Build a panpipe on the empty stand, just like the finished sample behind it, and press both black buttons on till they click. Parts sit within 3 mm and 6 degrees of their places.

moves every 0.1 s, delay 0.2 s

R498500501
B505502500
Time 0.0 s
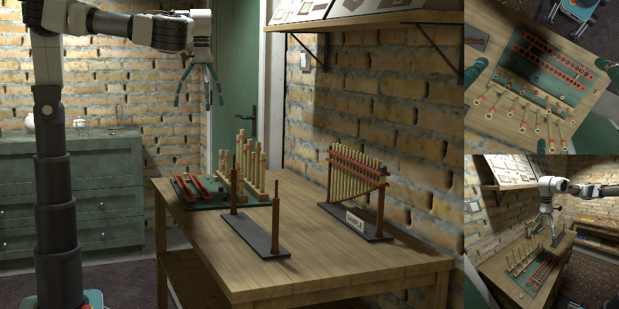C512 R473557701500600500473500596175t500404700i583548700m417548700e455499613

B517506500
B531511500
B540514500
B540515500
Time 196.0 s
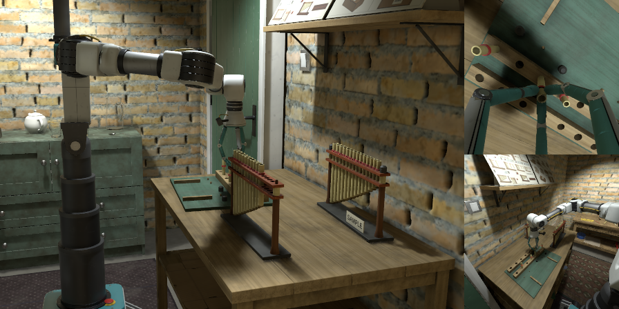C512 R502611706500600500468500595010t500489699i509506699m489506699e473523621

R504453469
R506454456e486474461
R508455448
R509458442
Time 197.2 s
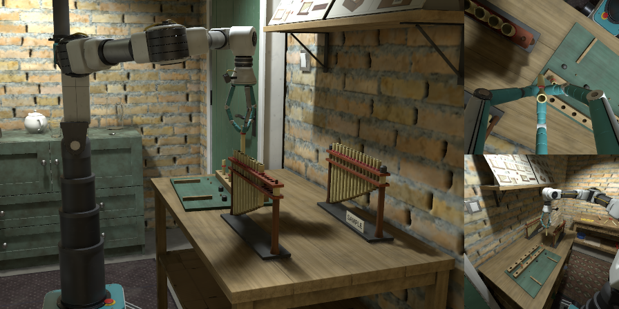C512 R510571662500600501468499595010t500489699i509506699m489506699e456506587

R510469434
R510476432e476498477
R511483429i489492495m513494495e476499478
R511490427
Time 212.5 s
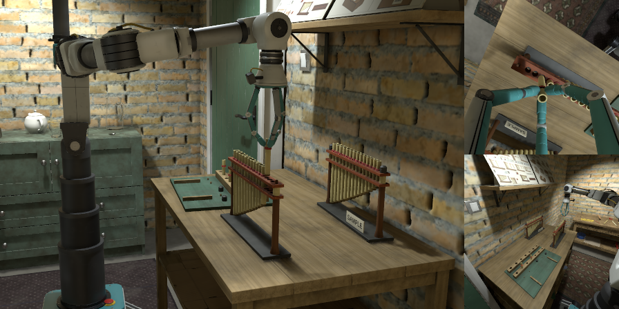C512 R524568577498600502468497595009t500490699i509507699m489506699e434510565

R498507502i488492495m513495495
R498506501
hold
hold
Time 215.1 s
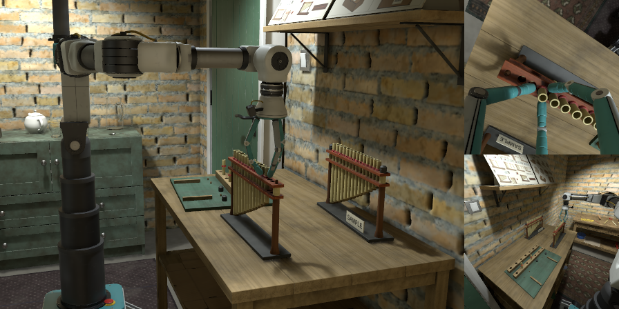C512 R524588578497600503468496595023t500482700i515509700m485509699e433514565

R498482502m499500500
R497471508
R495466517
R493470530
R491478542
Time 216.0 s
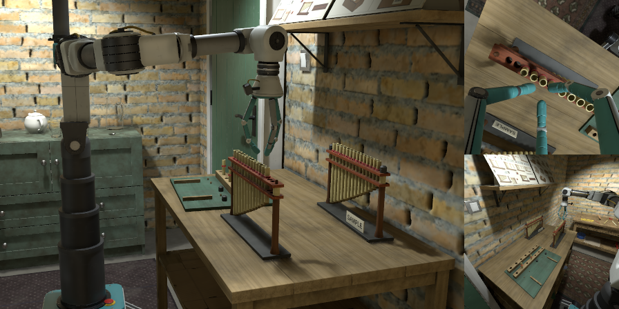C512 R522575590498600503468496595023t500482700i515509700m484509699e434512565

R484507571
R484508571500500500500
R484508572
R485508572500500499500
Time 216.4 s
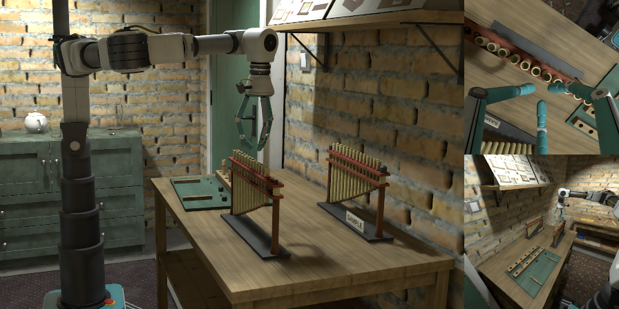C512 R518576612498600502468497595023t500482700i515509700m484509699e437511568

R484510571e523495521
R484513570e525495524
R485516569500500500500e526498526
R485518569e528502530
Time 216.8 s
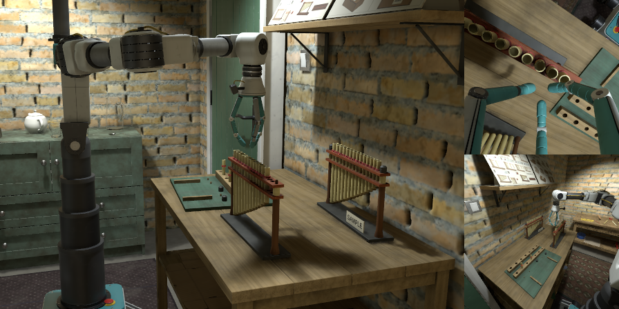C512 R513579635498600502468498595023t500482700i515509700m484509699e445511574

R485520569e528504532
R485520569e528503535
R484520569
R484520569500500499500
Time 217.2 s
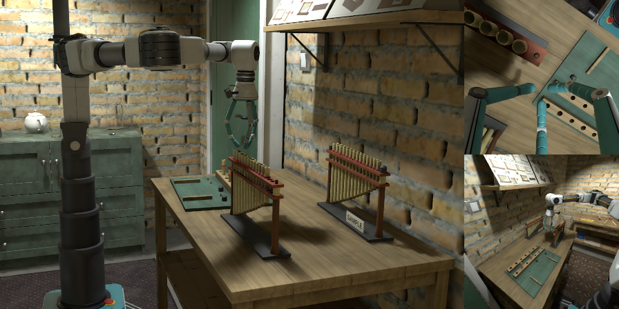C512 R509584657498600501468498595023t500482700i515509700m484509699e454510584

R485520569
R485521569e525507546
R485521569e524505551
R485521569
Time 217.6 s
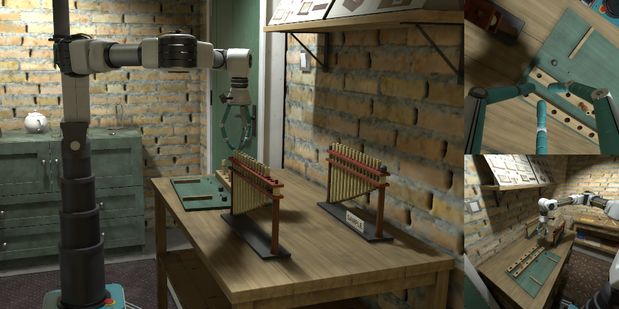C512 R505591679499600501468499595023t500482700i515509700m484509699e464512598

R484520568
R484521568500500499500
R485520569
R485521569e511510561
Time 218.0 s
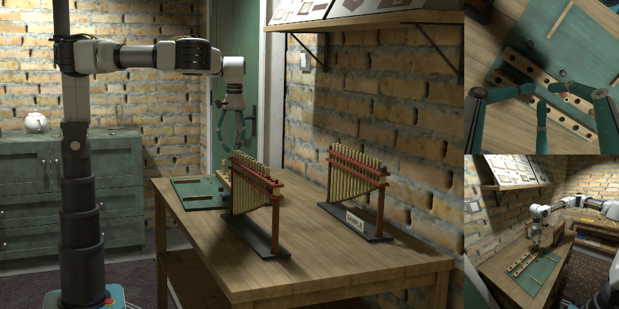C512 R501598702499600500468499595023t500482700i515509700m484509699e472515615

R485520569
R485520568
R486519563
R487517556500500499500
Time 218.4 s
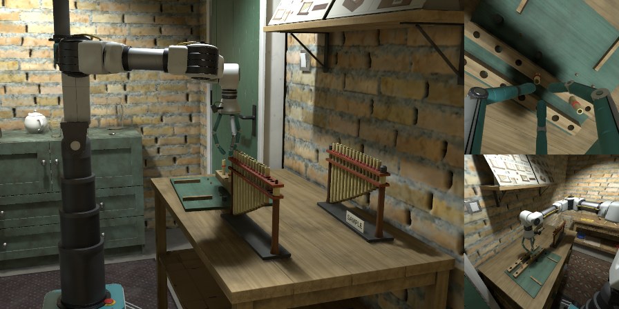C512 R497604724499600500468500595023t500482700i515509700m484509699e476519636

R489513544
R492509532
R495505519
R497503509
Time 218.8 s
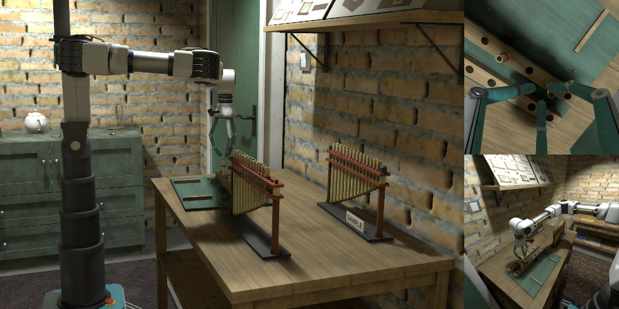C512 R493610743500600499468500595023t500482700i515509700m484509699e476523654

hold
hold
hold
hold
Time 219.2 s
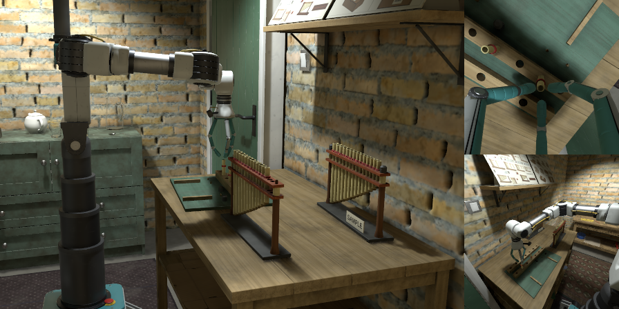C512 R492611747500600500468500595023t500482700i515509700m484509699e476524658

hold
R499501500e500496499
Re500496499
R499501500
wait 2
R499507500
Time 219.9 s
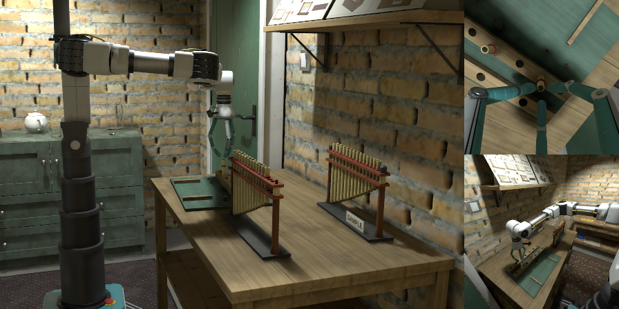C512 R492611747500600500468500595023t500482700i515509700m484509699e476524658

R499513500
R499517499
R499518500
R499516500
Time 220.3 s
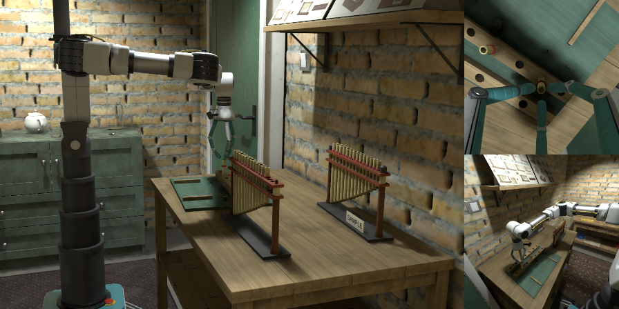C512 R492613747500600500468500595023t500482700i515509700m484509699e476525658

R498514501
R499510501
hold
hold
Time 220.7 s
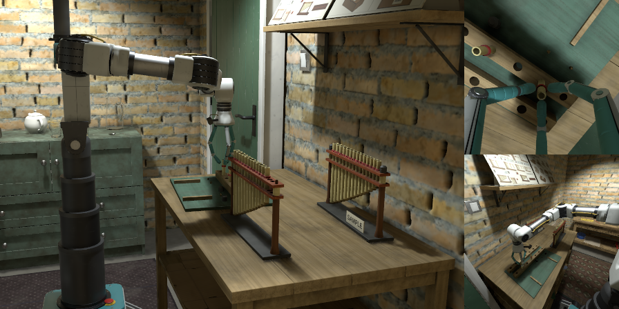C512 R492618747500600500468500595023t500482700i515509700m484509699e475528658

Rt500503500i497498500m502499500
Rt500505500i495497500m504498500
Rt500505500
Rt500505500i495497500m504498500
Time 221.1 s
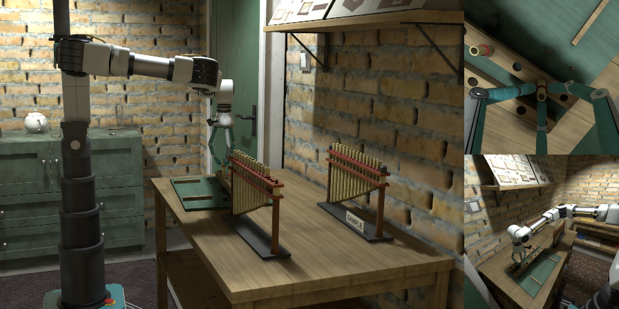C512 R492619747500600500468500595022t500483699i515509700m485509699e475529659

Rt500505500i495497500m504498500
Rt500501500i499499500m504498500
Rt500503498i495497497m504497498
Rt500507497i490494495m509494496
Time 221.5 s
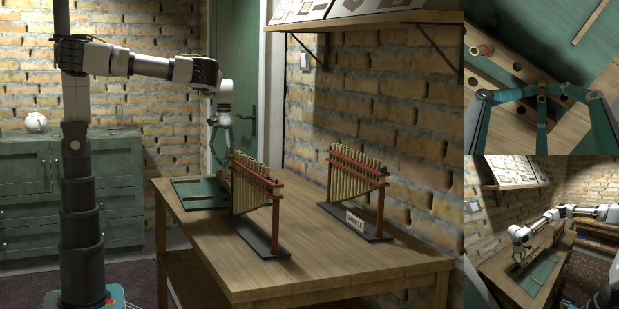C512 R492619747500600500468500595011t500489700i509506700m489507700e475529659

Rt500511496i487493494m511493495
Ri488493495
Rt500509497
Rm512494495
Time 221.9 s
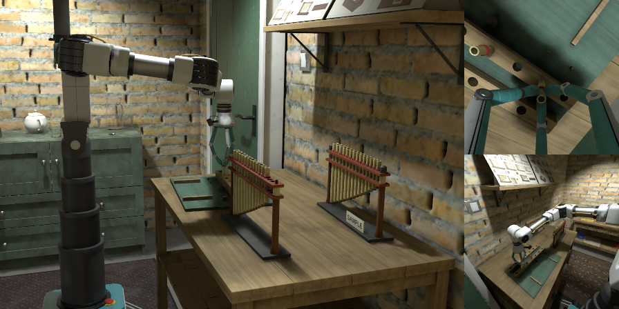C512 R492619747500600500468500595009t500490699i508505699m489506699e475529659

hold
hold
R498491500
R498481500e502486496
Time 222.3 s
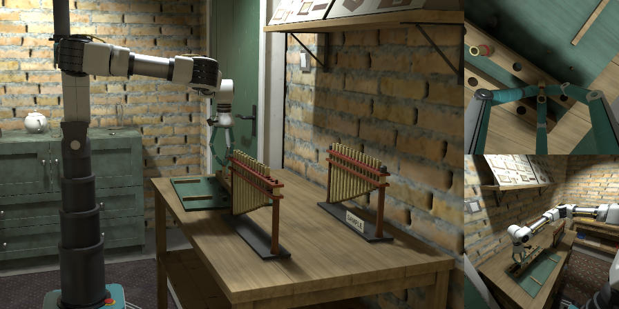C512 R492619747500600500468500595009t500490699i508505699m490506699e475529659

R499467498e503478493
R500458494e504473491
R502457484e504472480
R505460470
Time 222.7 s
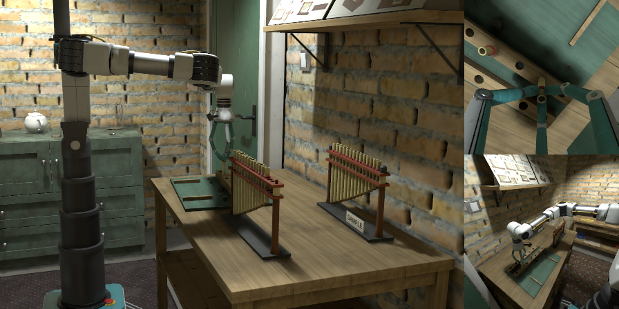C512 R492612746500600500468500595009t500490699i509505699m490506699e476526658

R508465455
R511469443
R512473435
R513474432e493482435
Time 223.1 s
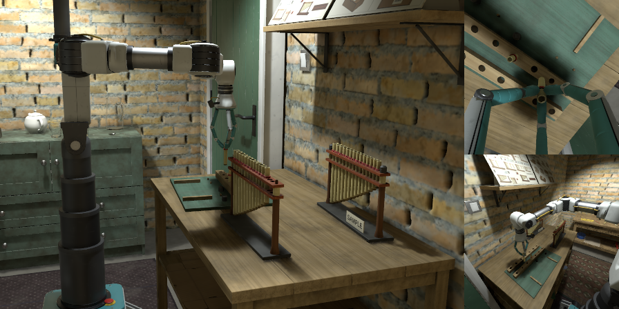C512 R494599736501600500468500595009t500490699i509505699m490506699e477518648

R512475431e490482437
R512475431e487483439
R512477432e484488441
R513475432e480489441
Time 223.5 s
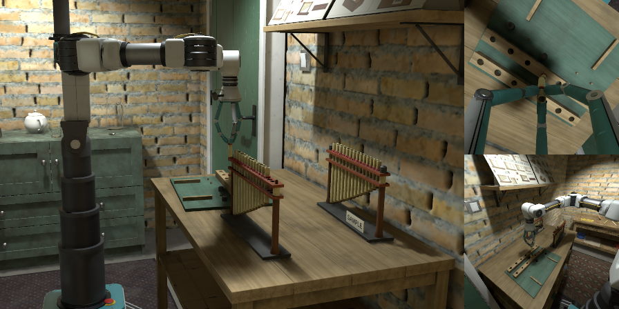C512 R499590714501600501468500595009t500490699i509505699m490506699e475512628

R512475432e478490444
R512475431e475489446
R513475431e474490450
R512476431e472492452
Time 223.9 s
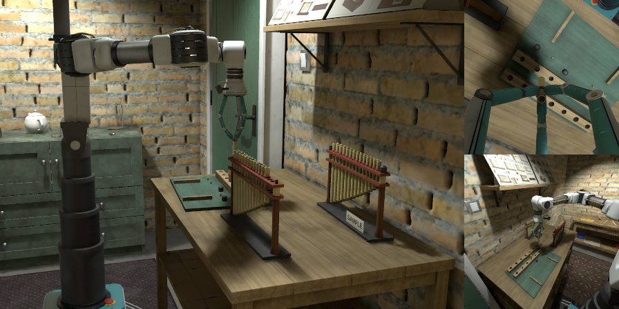C512 R502584694500600501468500595009t500490699i509505699m490506699e469509608

R513475432e471493455
R512476432
R513475431
R512476431
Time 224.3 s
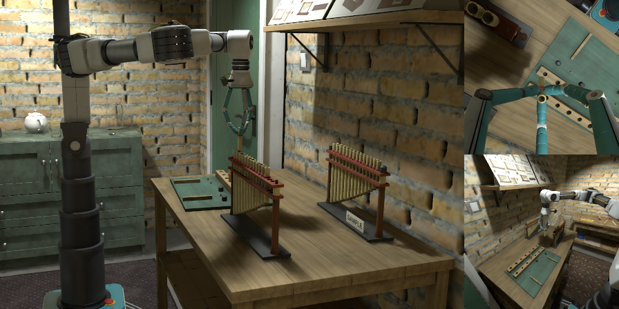C512 R507574669500600501468499595009t500490699i509505699m490506699e460506592

R512476431
R512477431
R513481430e473497474
R513485429
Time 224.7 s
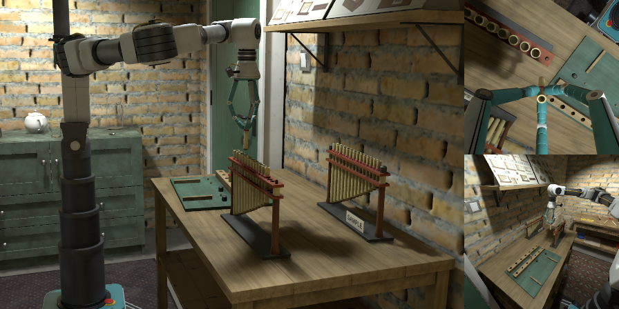C512 R512566646500600501468499595009t500490699i509505699m490506699e451506580

R513490428
R512493427
R513496427
R512497427
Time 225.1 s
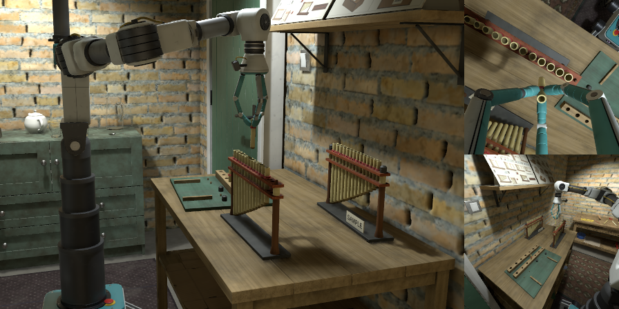C512 R516562623500600501468499595009t500490699i509505699m490506699e442506572

R513498428
R513498428e490501493
R512500431e494499496
R511503435e497499498
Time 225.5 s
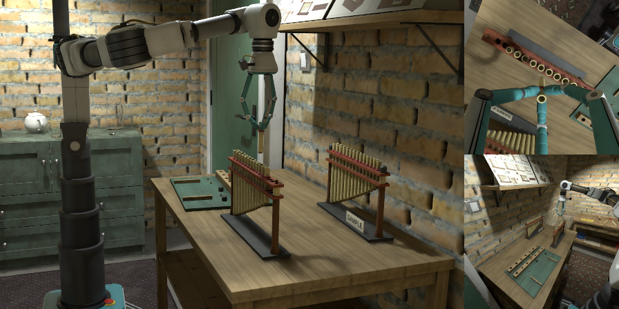C512 R520560601500600501468499595009t500490699i509505699m490506699e436508567

R509513445e499502499
R507523457
R504527472
R501525484
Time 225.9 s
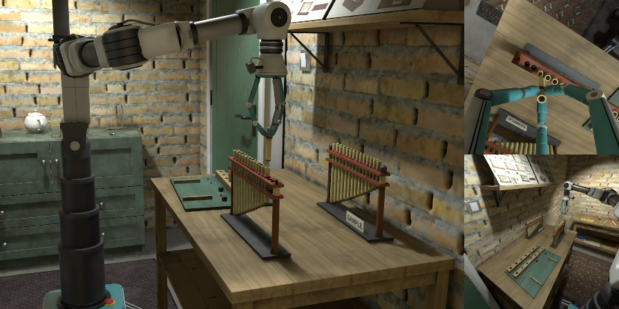C512 R525563578500600501468499595009t500490699i509505699m490506699e435508566

R499516493
hold
R498503501
hold
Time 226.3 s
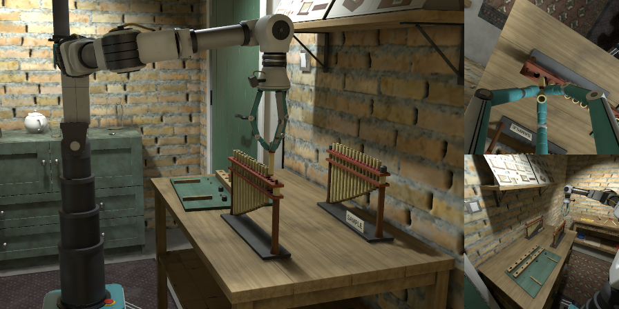C512 R526570572500600500468500595009t500490699i509505699m490506699e434510565

Ri489493496m512493495
hold
hold
hold
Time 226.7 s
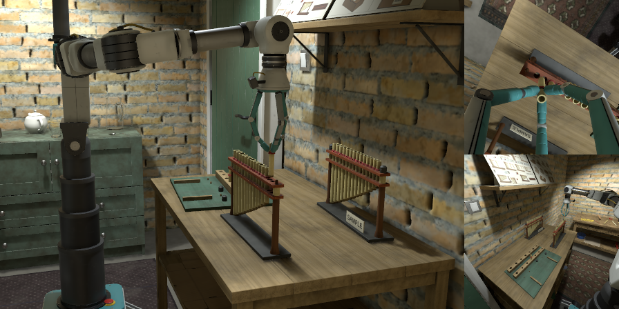C512 R526570572500600500468500595009t500490699i509505699m490506699e434511565

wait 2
R498500502
R497501503
R497503504501500500500
R497505504
R497506503501500501500
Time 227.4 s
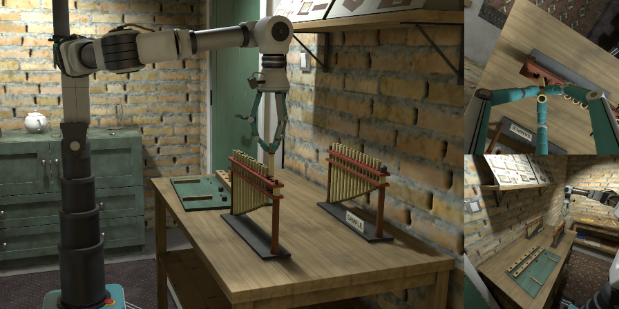C512 R526570572500600500468500595009t500490699i509505699m490506699e434511565

R497506502
R498506502
R498506501
R498505501
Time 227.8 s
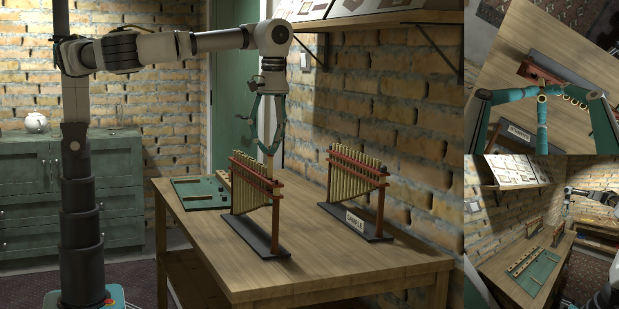C512 R525572573499600501468499595009t500490699i509505699m490506699e434511565

R498504501
R498502501
hold
hold
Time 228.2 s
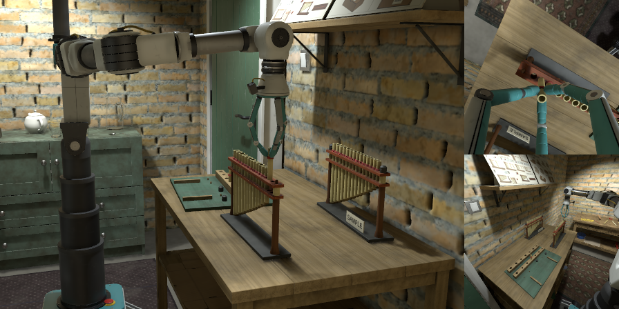C512 R525574573499600501468498595009t500490699i509505699m490506699e433511565

R498509501
R498518501
R498528501
R499532501
R498530501
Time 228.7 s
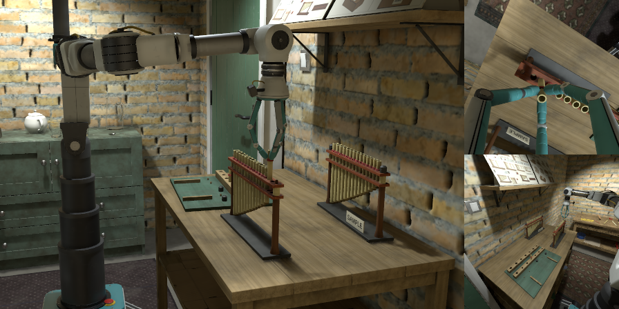C512 R525575573499600501468498595009t500490699i509505699m490506699e433512565

R498524501t500506498i491495497m509495497
R498515501t500502499i497498499m503498499
Rt500499500i501500500m499500500
R499503501t500499500i501501500m499501500
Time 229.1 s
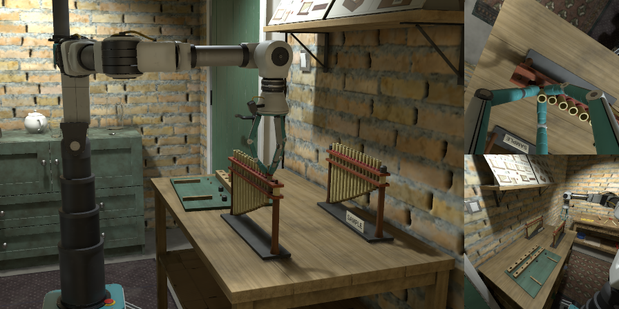C512 R525586573499600501468498595009t500490699i509505699m490506699e433514565

Rt500498500i502501500m499501500
Rt500498500i502501500m498501500
Rt500496500i503502500m497502500
Ri503502500m498501500
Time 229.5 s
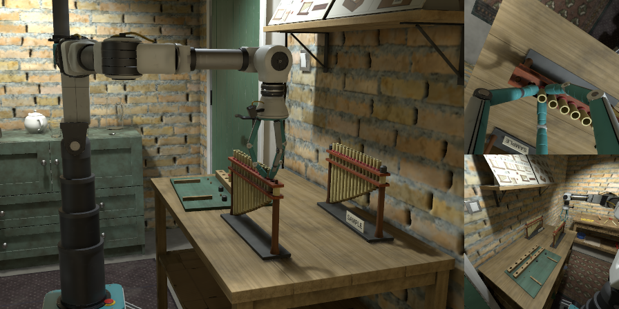C512 R525588573499600501468498595013t500488699i511506700m488507699e433515565

Rt500497500
Rm499500500
hold
hold
